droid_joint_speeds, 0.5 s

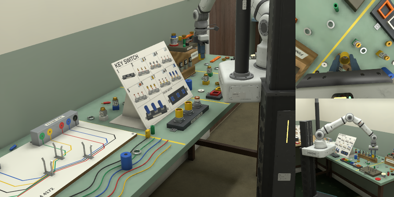R joints -25 55 80 0 45 96, 636 272 109, 0 0 -100, -95 -32 0, 30. Torso joints 598. Base. Camera -1545 358 683, 93 10 -35, 8 -99 -6

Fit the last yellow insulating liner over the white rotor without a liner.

[-0.22, -0.42, 0.95, -0.02, -0.52, -0.77, 0.77, 0.000, 0.000, 0.000, 0.000]
